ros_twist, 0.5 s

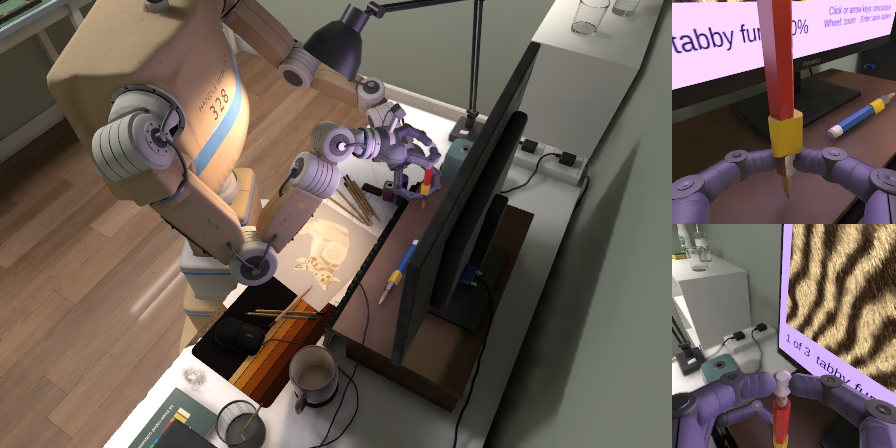R 535 -94 344, 88 32 -36, 34 -94 1, 9, tips 0 -14 130, 0 11 131. L 537 -101 193, 41 -87 -26, -91 -42 -3, 9, tips 0 14 130, 0 -11 131. Base. Camera 373 -811 1020, -4 61 -79, 100 3 -3

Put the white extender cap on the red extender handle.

right_twist: {linear: {x: 0.000, y: -0.002, z: -0.020}, angular: {x: 0.00, y: 0.00, z: 0.00}}
right_gripper: {position: 0.000}
right_thumb: {thumb_x: 0.000, thumb_y: 0.000, thumb_z: 0.000}
right_index: {index_x: 0.000, index_y: 0.000, index_z: 0.000}
left_twist: {linear: {x: 0.000, y: 0.000, z: 0.000}, angular: {x: 0.00, y: 0.00, z: 0.00}}
left_gripper: {position: 0.000}
left_thumb: {thumb_x: 0.000, thumb_y: 0.000, thumb_z: 0.000}
left_index: {index_x: 0.000, index_y: 0.000, index_z: 0.000}
cmd_vel: {linear: {x: 0.000, y: 0.000}, angular: {z: 0.000}}
